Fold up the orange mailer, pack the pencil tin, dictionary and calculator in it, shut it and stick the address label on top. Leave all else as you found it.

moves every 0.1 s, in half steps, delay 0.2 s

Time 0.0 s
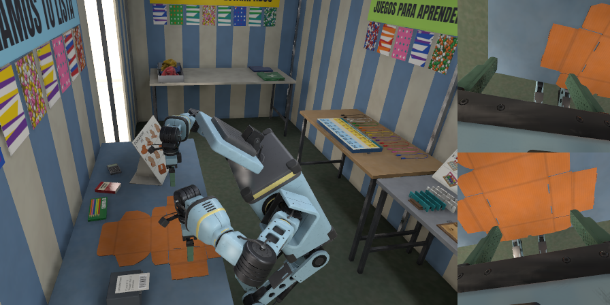C527 R447698557499600500480500598110e466656631 L476711463499600500480500598110e528669408

hold
R500494500e494508499 L500494500e495508502
R500482500e486520497 L500482500e489514499
R500466500e481518492 L500468500e488508501
R500454500499500502500e485506490 L500454500499500502500e487498502
R502444501e489494487 L502442501e486490506
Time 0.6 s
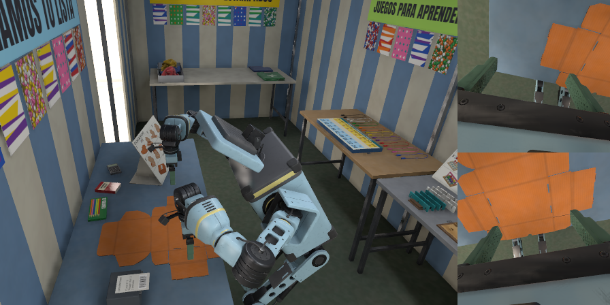C527 R448695557499600499480500598110e465658631 L476708463499600500480500598110e527671407

R502442501e492486485 L502442501e487484507
R500452500e496480486 L500452500e493476505
R500458500e498476490 L498458499e497476505
R500456500e500474491 L500456500e496476507
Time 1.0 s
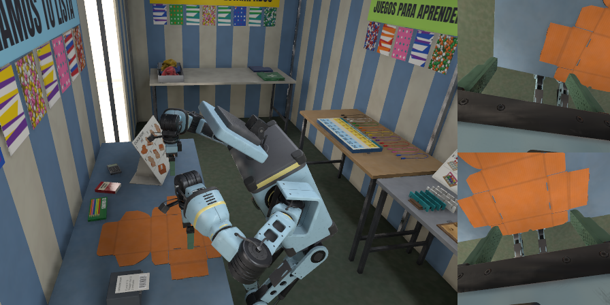C527 R448682557498600499480501598110e462657628 L477695463498600500480500598110e525668409

R501454498e501474489 L499456502e496476507
R500464500e501480489 L500464500e495482509
R498474499e502486492 L500474500e498488508
Re504492493 L500486500501500498500e501494507
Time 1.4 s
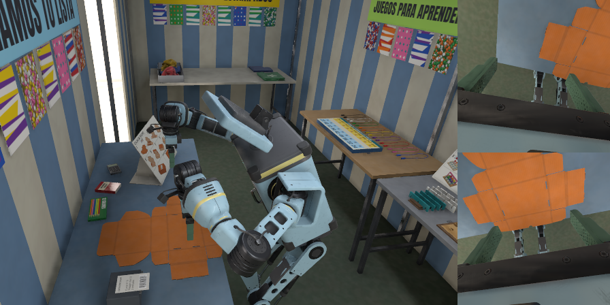C527 R448673557499600499480501598110e463651626 L476686463499600500480500598110e524663410

R498502499501500498500 L497500501e500506504
Le496510503
L500502500
hold
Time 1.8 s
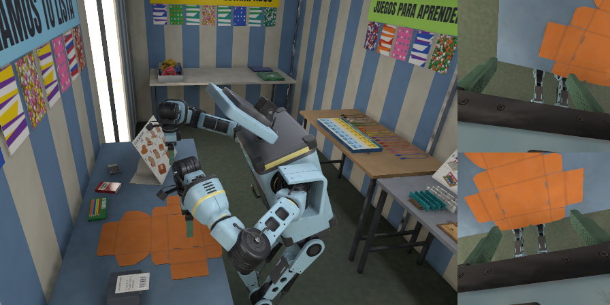C527 R447672557499600499480500598110e463650625 L476685463500600500480499598110e524662412

hold
B498498499
B492492496
B484484493
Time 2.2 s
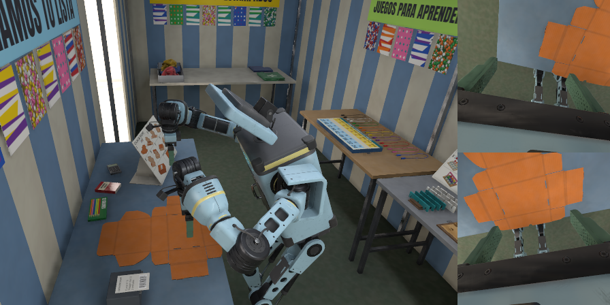C527 R448672557499600499480500598110e463651626 L476684463499600500480499598110e523663412

B477477490
B474473488
B476475488
B482482491
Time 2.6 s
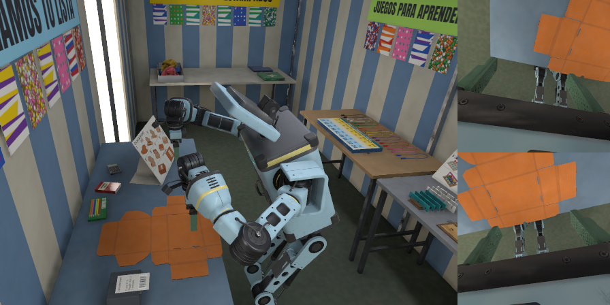C527 R454672568499600500482500598110e469651634 L480684474499600501482499598110e525663419

B490491496
hold
R497500494
hold
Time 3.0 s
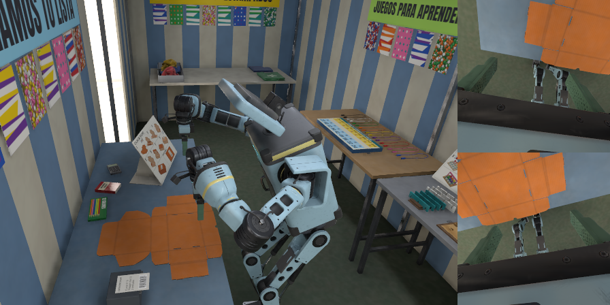C527 R460672580499600499485501599110e478651647 L484684485499600500484500599110e528663430

hold
hold
hold
hold
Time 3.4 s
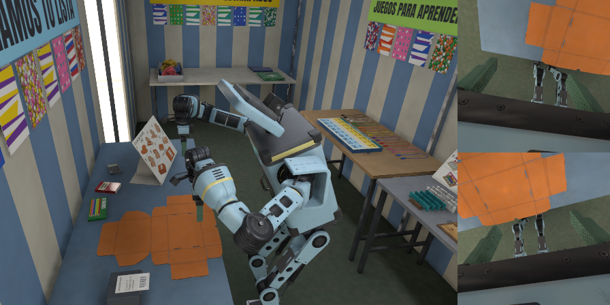C527 R459672579499600499485500599110e477651646 L484684484499600500484500599110e528663430

hold
hold
R482540508500510500460e506498519 L479534500500510500460e504494497
R462580516502518501460e512494533 L459568501498518499460e500488500
R451598519502522501460e511496531 L448582499498522499460e493490505
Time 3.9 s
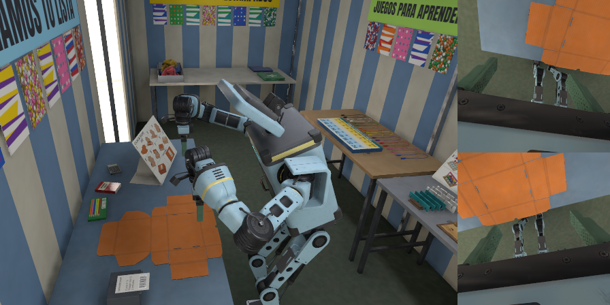C527 R459673579499600499485501599110e478651648 L483685484499600500485499599110e529662430

R451592519502522501460e505512521 L449578502498522499500e484504512
R453594520502522501460e501532512 L450578500497522501500e478522515
R454594518502522501460 L450580500497522501500e476530519
R454596518502522501460 L450582500498524499460
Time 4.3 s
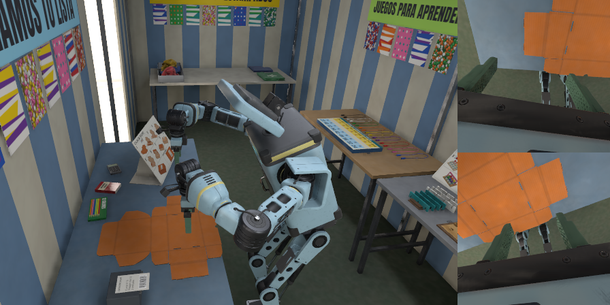C527 R449693583499600501501499600054e479653652 L473702484501600499501501600105e525663432

R454594518501522503467 L450580500498524499460
R454596518502522501500 L450580500497522501460
R454594518502520501500 L449580502497522501460
R454594518502520501500 L449580502498522499460
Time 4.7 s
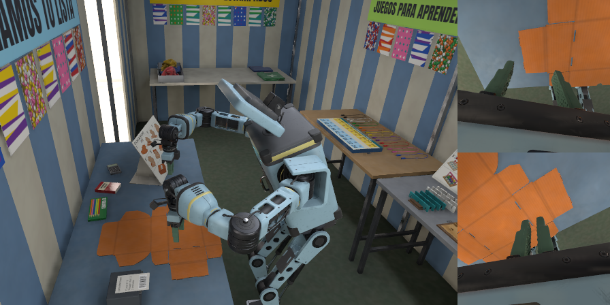C527 R439714587499600503518497598000e478663652 L462719484502600497518503598047e520671438

R454594518501522503500 L452582501498522499500
R457596518501520503500 L454582501499520502500
R462596516502518501500 L462586500499518502500
R475600509502512501500 L475590500499512502500
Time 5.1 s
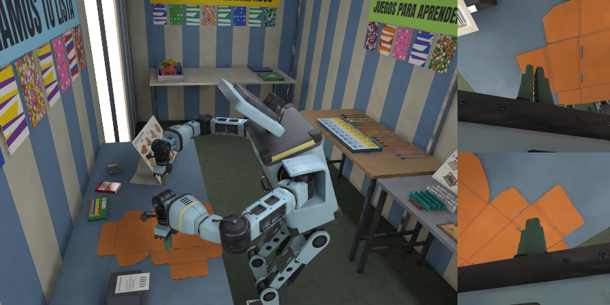C527 R430732591499600504531496595000e478670649 L452734484502600496532504595000e515677444

R486598504501506503500 L488586501
R496562500 L497554501
hold
R500498500
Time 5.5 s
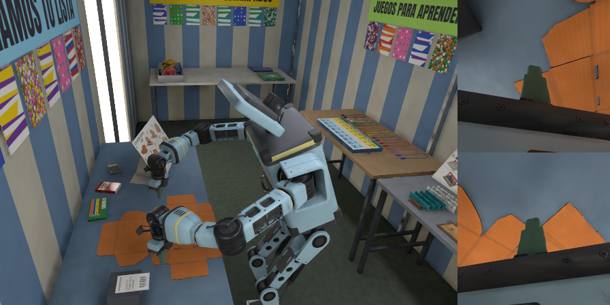C527 R424755593499600505540495591000e478682643 L447755484501600495540504592000e512687450

L500500500500500500500
hold
hold
R499512497 L499512502
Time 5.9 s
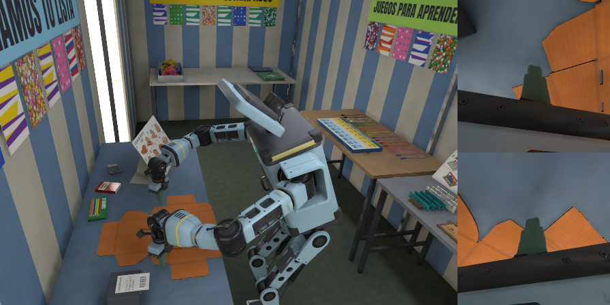C527 R424756593499600505540496591000e478682643 L447756484501600495540504592000e512687450

R499524497 L500524504
R499532497 L499530506
R499528497 L498528504
R499518497 L499516502
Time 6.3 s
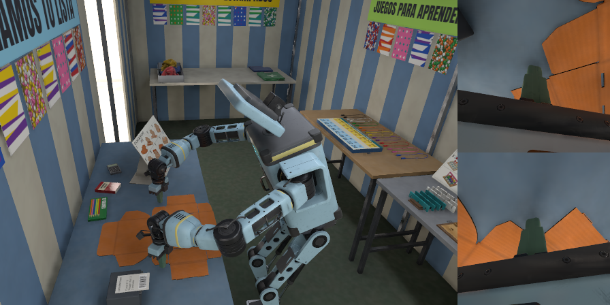C527 R424759593499600505540496592000e478684642 L447759485501600495540504592000e512689452

L500510500
hold
hold
R504508488 L500506509
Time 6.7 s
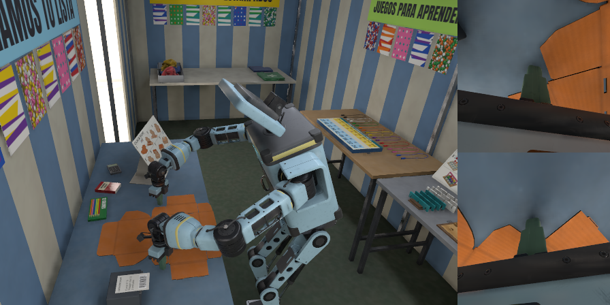C527 R424761593498600505540496591000e478685641 L446761485501600495540504592000e512689452

R505504478 L498504517
R508504472 L498504521
R505504478 L497504519
R504504484 L498502517
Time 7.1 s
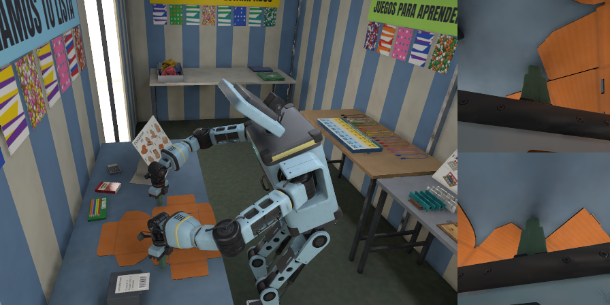C527 R424761591498600506540496591000e478685640 L446761487501600494540505592000e512689453

R504502488 L498500512
R504494488498500499500 L498494512503502499500
R505484487 L498482512
R504468484 L497466514e496480495
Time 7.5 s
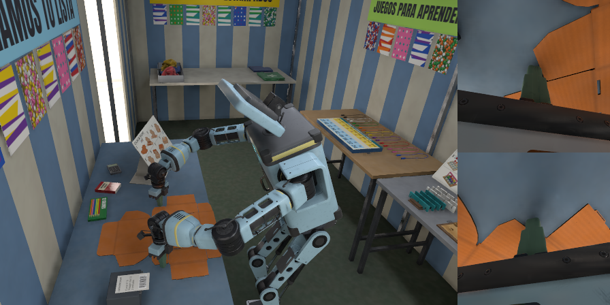C527 R424761590499600506541495591000e478685639 L446760488502600493540505592000e511689454

R504462484 L499462515e496478495
R502490496 L501490503e501492494
R498522512 L503522486
R499536515 L504536484
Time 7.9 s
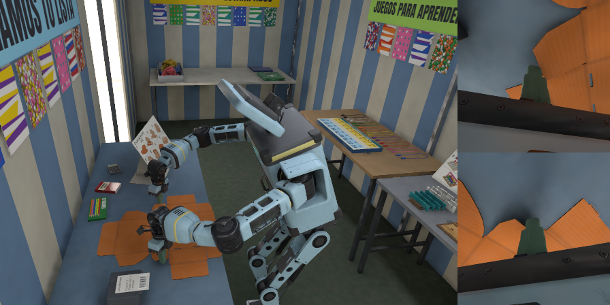C527 R424755589498600506541495591000e477682640 L446755488501600494540505591000e510686453

R497524505 L499524493
R501512494 L498512508
R503502486 L498502517
R503492486498500499500 L499490515502500501500
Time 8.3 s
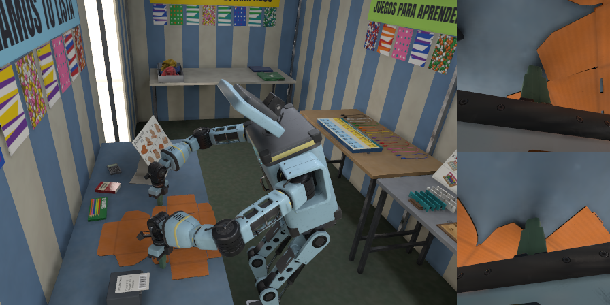C527 R424761590499600505541496591000e478685640 L446760487501600495540504591000e511689453

R502480488494500499500 L498480512506500501500
R504470484486500497500 L496470516514500503500
R506466480480500496500 L496466520520502504500
R506464472475500496500 L495464527524502506500
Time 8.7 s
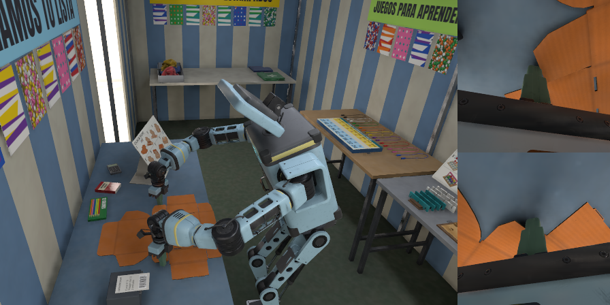C527 R424757589500600502541498591000e478684641 L446757488501600498540501592000e511688452

R508464464475500496500 L493466535524500506500
R509468453480498496500 L491470547520500504500
R512478443484498496500 L489480558515502501500
R513494434488500496500 L487494566512502502500
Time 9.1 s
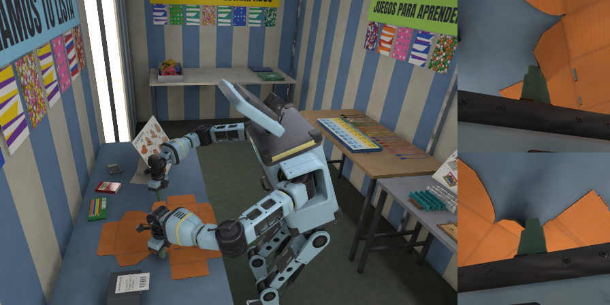C527 R426749583502599486541511590000e478682645 L445749494497599513540489591000e513687449

R511500433489500499500 L486500565512500504500e483504527
R513516434488500498500 L487516566514500503500e485512528
R514532440484500496500 L488532561516500504500
R512554452484500496500 L491554547514498503500
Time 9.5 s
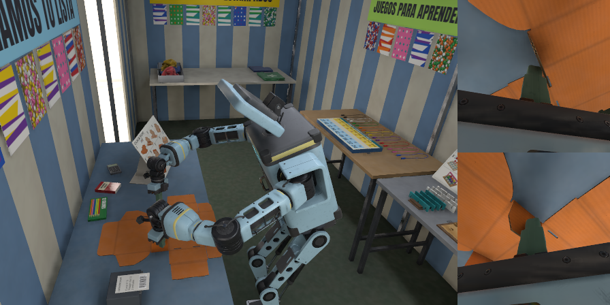C527 R428749569504597478541519589000e477684638 L442749508495597523541481589000e510688455

R505556464489500499500 L491556534510500503500
R503544481496500500500 L497544519506500501500
R501514494 L499512506
R501472494499494502500 L499472506501494498500
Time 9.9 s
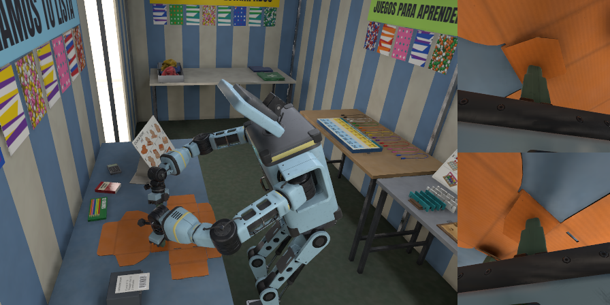C527 R430759562506595470541525588000e478691633 L441759516494595530541475588000e509695460

R501432489498486504500 L499432511500488496500
R499402481494482506500 L498402517503482495500
R503404477494480506500 L499404522506480494500e488456496
R501440485496486503500 L500440518503486495500
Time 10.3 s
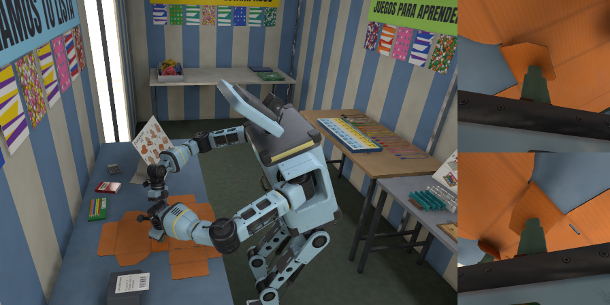C527 R430747559506595469533528590000e477686635 L440747518494595531533473590000e508690459

R501480494 L497480505501494498500
L500504500
hold
hold
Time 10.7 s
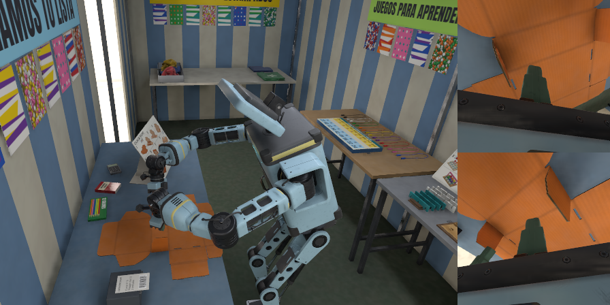C527 R430740557507594468527529592000e476682634 L440739520494595532527471592000e507687459

hold
hold
R527512535508504502500 L540512481492504498500
R558522570517506502500 L580522461483506498500
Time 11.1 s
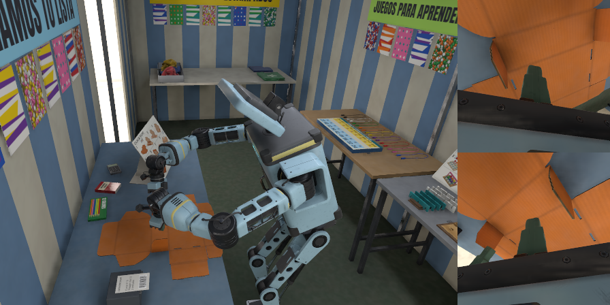C527 R430739557506594468527529592000e476682634 L440739520494595532527471592000e507686459

R573526584521508502500 L599526451481508497500
R573524580520508501500 L598524453481508497500
R572526582520508501500 L596528452480508496500e544496447
R571526583520506501500 L596526452480508496500e543494450
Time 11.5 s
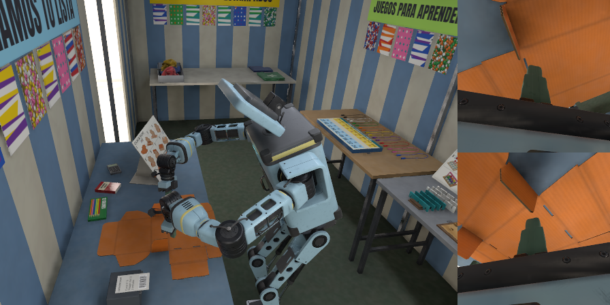C527 R444744573503598480532518593000e480682650 L459744511496598520532483593000e516687446

R571526583520506501500 L596524452480508496500e545496454
R572526582521508502500 L596524452480508496500e547498459
R569524578520508501500 L593526454482508495500e545498463
R566526572518506500500 L588528459484508496500
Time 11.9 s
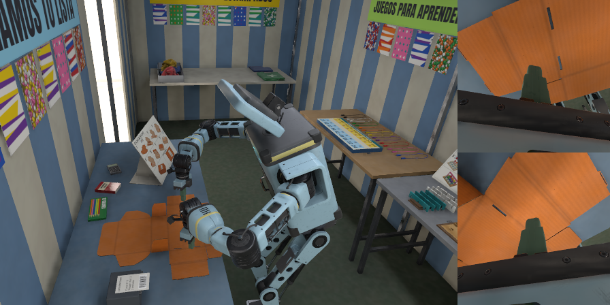C527 R459750590500600495537505593000e487682664 L479749500499600505537496593000e526686436

R556528553513504500500 L571528472488506498500
R542528532508504502500 L550528488492502498500
R530530516504502500500 L532528499
R522526505 L522526505
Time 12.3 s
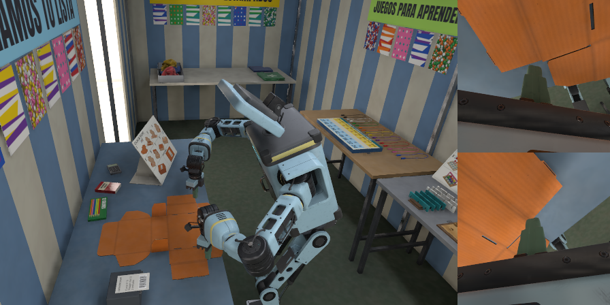C527 R471756602499600504541497591000e492683672 L494755494500600495540504591000e533688431

R521524500 L519524508
R519522499 L516522508
R512514499 L511514506
hold
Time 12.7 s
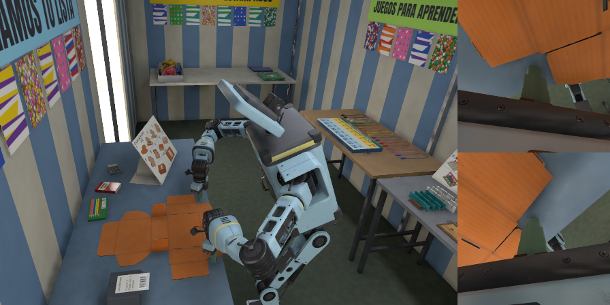C527 R475760602499600505541496591000e493685673 L498760495501600495540504591000e534690431

hold
R502504492 L500504513
R504504484 L499504527
R504504480 L498504529
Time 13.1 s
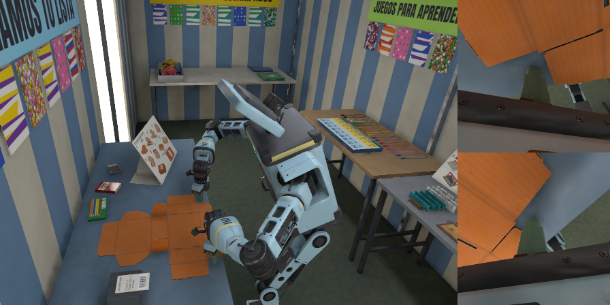C527 R476761602499600505541496591000e493686672 L499761496501600495540505592000e534691432

R505504482 L496504520
R503504486 L497502514
R504502484 L497500514
R504494484 L497494514
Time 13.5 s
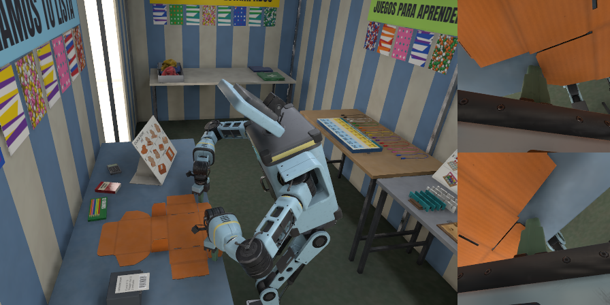C527 R476761601499600507541495591000e492687670 L499761499501600493540506592000e531692434

R504484484 L497482514
R502468483 L496466516
R502462483e493480496 L495464518
R500490496 L498490504
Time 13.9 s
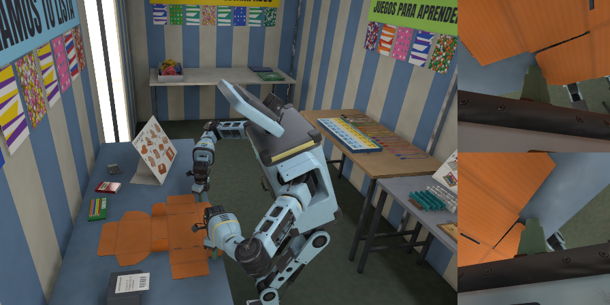C527 R477759600499600507541494591000e492686670 L499758499502600493540506592000e531692434

R498522512 L502522488
R498534512 L503534486
R500526504 L501526494e503502499
R501514494 L496512507500500500500e492500507
